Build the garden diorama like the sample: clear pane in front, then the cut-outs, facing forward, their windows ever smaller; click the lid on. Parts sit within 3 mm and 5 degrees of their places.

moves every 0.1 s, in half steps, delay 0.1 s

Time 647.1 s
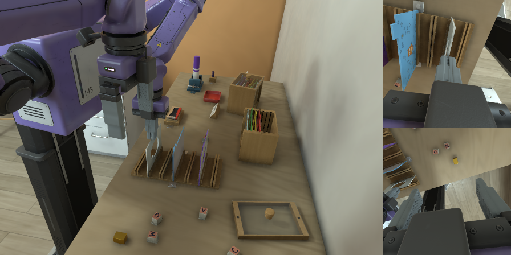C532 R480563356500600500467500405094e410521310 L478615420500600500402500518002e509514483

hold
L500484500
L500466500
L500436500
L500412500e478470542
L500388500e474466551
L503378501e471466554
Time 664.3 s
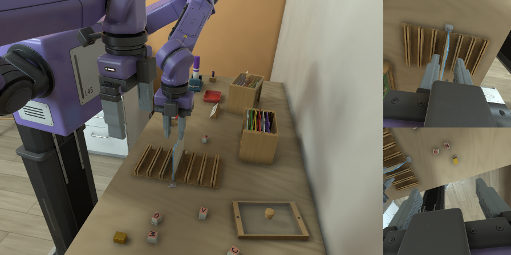C532 R480563356500600500467500405094e410522310 L496604405500600500402500518028e513521482

L498550501
L500548500e512526492
L500542500e511524490
L500532500e508520494
L500520500
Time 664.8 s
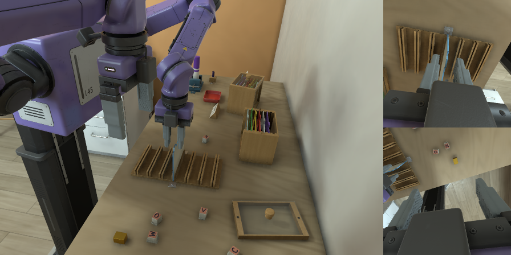C532 R480563356500600500467500405094e410521310 L496614405499600500402500518028e515525480

hold
hold
L500500500500500500472
hold
hold
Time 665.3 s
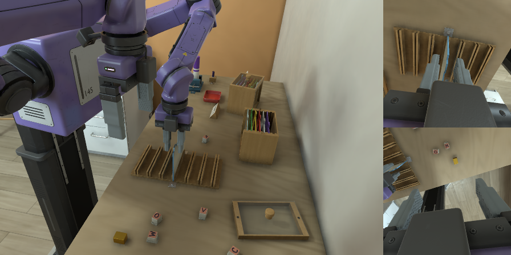C532 R480563356500600500467500405094e410522310 L496615405500600500402500518002e515526480

hold
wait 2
L501484502
L501464502
L500434500
L498412501e484460521
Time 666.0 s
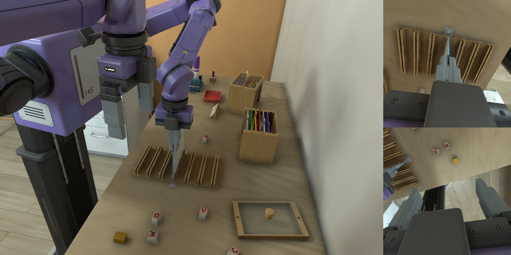C532 R480563356500600500467500405094e410522310 L496612405500600499402500518002e514523481

L498390501e479454526
L501378502e476452528
L513382505e475456530
L530396512e479468535
L563418523e490486543
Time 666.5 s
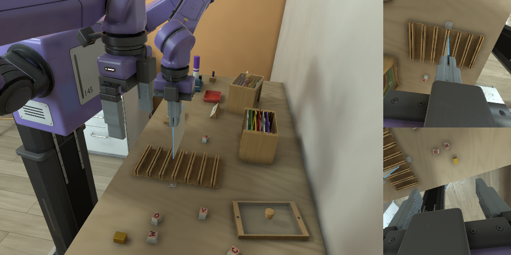C532 R480563356500600500467500405094e410522310 L497589406500600499402500518002e509514488

L590440534e501500547
L613464543e508514547
L621482547e513524545
L626494547e515530539
L629498548e516530532
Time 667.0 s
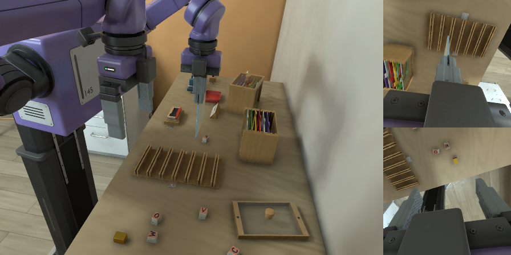C532 R480563356500600500467500405094e410522310 L517578413499600499402499519002e511517497

L629500548e514530524
L627500549e513530518
L627502549e514530511
L627500549e514528502
L628502546e514528493
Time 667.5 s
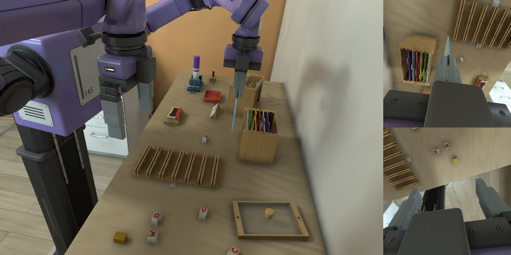C532 R480563356500600500467500405094e410521310 L545578423499600500402499519002e514523501

L625502545e516530483
L620508543
L610514542
L584522530
L554526520
